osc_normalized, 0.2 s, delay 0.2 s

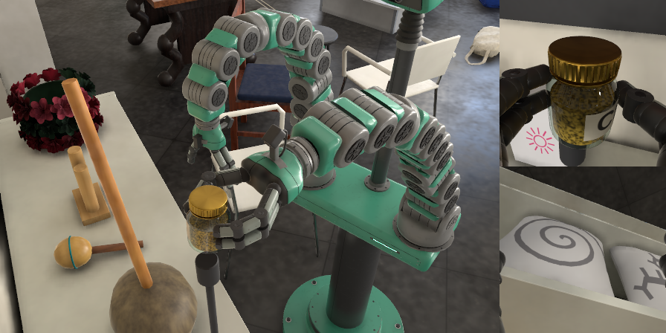R 514 -235 74, 0 0 -100, 0 100 0, 126, tips 0 -75 146, 12 74 147, -12 74 147. L 887 143 442, 99 -15 -7, -15 -99 -1, 47, tips 0 32 145, 12 -32 146, -12 -32 146. Camera 1177 459 889, -58 -49 -64, -64 77 -1

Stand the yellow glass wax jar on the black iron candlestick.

[0.000, 0.000, 0.000, 0.000, 0.000, 0.000, -1.00, 0.000, 0.000, 0.000, 0.000, 0.000, 0.000, 0.000, 0.000, 0.000, 0.007, 0.003, -0.001, 0.000, 0.000, 0.000, 0.48, 0.000, 0.000, 0.000, 0.000, 0.000, 0.000, 0.000, 0.000, 0.000]
